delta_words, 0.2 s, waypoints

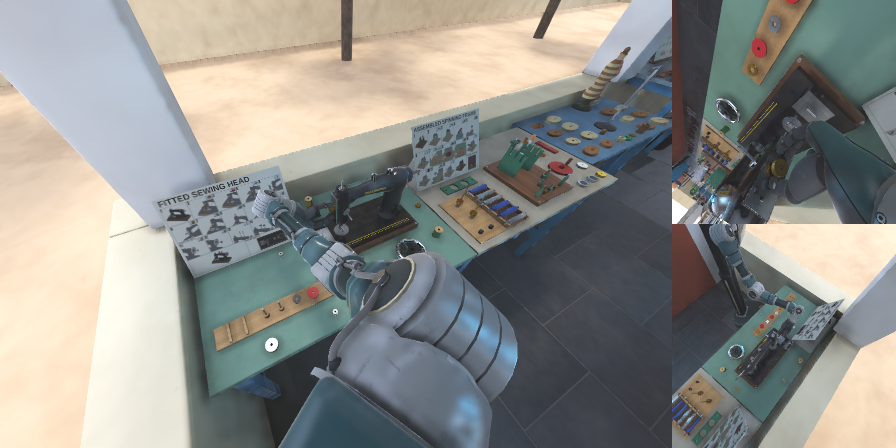R -23 610 565, 89 0 45, 5 99 -10, 34, tips 15 23 125, 24 71 126, 6 71 125, -10 40 66, -21 40 59. Base. Head -57 50. Camera 797, 0 77 64, 100 0 0

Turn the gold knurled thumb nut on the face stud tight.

R right 0 tipaway 0 close 11t500506500i500494500m500496501r500500500l500500500 B500500500
